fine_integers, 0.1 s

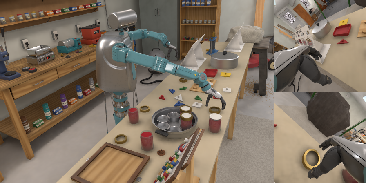R 681 -416 43, 0 0 -100, 87 -49 0, 88, tips 15 -5 124, 24 98 125, 7 99 125. L 499 320 170, 0 0 -100, -86 -50 0, 77, tips 15 -1 124, 24 -92 126, 6 -92 126. Base. Camera 238 -1698 818, -5 90 -44, 100 1 -8
68146,-41619,4288,-27036,-15921,-25,8849,1498,-500,12412,2386,9843,12546,668,9856,12535,49897,32040,16962,27209,-15648,31,7677,1476,-66,12428,2390,-9244,12564,628,-9243,12554,0,0,0

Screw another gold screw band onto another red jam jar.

68409,-40955,3069,-27050,-15923,-33,8756,1500,-300,12414,2383,9691,12548,666,9715,12535,49925,32062,16935,27211,-15648,11,7721,1491,-15,12424,2387,-9262,12562,621,-9232,12553,-2,-14,-4
